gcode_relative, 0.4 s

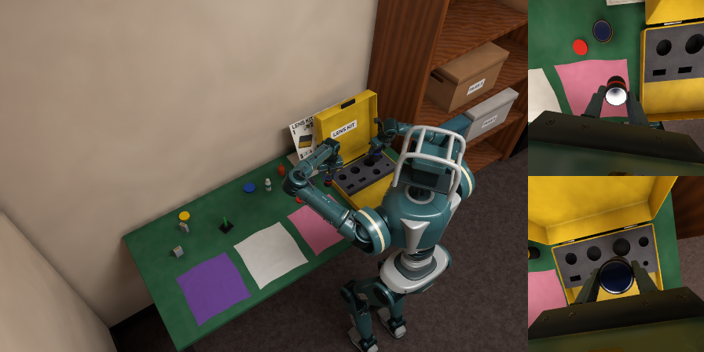R 460 -212 183, 29 0 -96, 0 -100 0, 54. L 449 75 182, 0 1 -100, -33 -94 -1, 37. Base. Camera -550 913 1764, 57 -29 -77, -52 -85 -7

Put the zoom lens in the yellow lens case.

T1 G91 G1 X0.0 Y0.0 Z0.0 A0.0 B0.0 C0.0 S43.6
T2 G91 G1 X0.0 Y0.0 Z0.0 A0.0 B0.0 C0.0 S1.1
M100 (base) 0.4 -13.5 0.0
